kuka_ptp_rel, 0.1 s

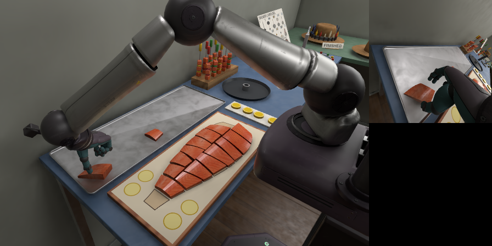R joints -38 66 14 63 128 -72 -52, 554 339 57, 0 0 -100, 55 -84 0, 57, tips 15 11 124, 24 83 126, 6 83 125, -10 40 66, -21 39 59. Torso joints 780. Base. Camera 21 580 571, 51 -64 -57, -77 -63 2

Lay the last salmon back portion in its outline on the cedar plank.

PTP_REL {A1 -0.07, A2 1.12, A3 -0.12, A4 -0.23, A5 -0.34, A6 0.67, A7 0.61}
GRIP(57.8)
